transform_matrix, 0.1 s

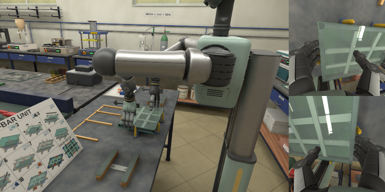R 385 -253 946, -2 24 -97, 3 -97 -24, 90, tips 0 -55 145, 23 53 147, 0 53 147, -23 53 147. L 459 -37 945, 2 -25 -97, 3 -97 25, 90, tips 0 55 145, 23 -53 147, 0 -53 147, -23 -53 146. Base. Camera 121 842 1456, 27 -89 -36, -95 -30 3
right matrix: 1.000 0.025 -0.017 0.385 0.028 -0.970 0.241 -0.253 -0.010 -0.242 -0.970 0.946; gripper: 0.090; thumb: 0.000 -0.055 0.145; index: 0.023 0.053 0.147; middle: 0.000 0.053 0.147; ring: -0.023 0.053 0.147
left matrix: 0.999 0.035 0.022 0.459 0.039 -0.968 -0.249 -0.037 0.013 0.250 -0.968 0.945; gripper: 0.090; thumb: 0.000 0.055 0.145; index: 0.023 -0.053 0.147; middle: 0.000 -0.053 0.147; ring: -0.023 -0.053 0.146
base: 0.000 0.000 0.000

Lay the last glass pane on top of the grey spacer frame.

right matrix: 0.999 0.035 -0.013 0.386 0.038 -0.965 0.261 -0.248 -0.003 -0.261 -0.965 0.947; gripper: 0.075; index: 0.023 0.042 0.148; middle: 0.000 0.043 0.147; ring: -0.023 0.043 0.147
left matrix: 0.999 0.039 0.020 0.457 0.042 -0.962 -0.269 -0.043 0.009 0.270 -0.963 0.946; gripper: 0.074; index: 0.023 -0.045 0.148; middle: 0.000 -0.042 0.148; ring: -0.023 -0.041 0.147
